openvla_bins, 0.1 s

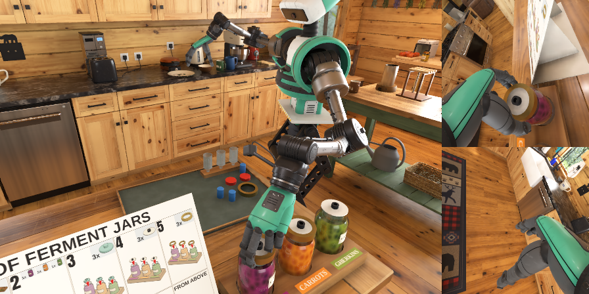R -101 -407 1393, -1 89 46, -100 -3 4, 96, tips 15 -12 123, 21 106 124, 4 106 125, -13 107 122, -28 104 102. L 83 212 608, -1 89 46, 58 -37 72, 77, tips 15 -1 124, 23 -93 125, 6 -92 125, -10 -41 62, -22 -40 55. Base. Camera 1547, 1 -89 -46

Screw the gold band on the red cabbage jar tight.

128 128 128 128 128 128 255 128 128 128 128 128 128 128 128 128 128 128 128 128 128 128 128 129 128 128 95 110 205 128 128 128 128 128 128 128 128 128 128 128 128 128 128 129 128 128 128
